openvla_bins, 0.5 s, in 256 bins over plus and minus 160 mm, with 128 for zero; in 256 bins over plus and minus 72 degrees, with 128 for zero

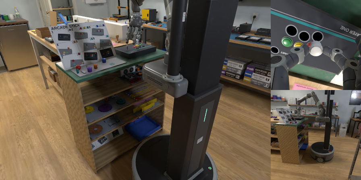R 10 -416 1430, 2 87 48, -50 43 -75, 28, tips 0 -27 176, 30 96 176, 0 25 178, -30 97 175. Base. Camera 1335, -2 -87 -49

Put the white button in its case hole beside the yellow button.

147 132 152 128 128 128 22 128 129 128 128 128 128 128 126 127 128 128 128 128 128 128
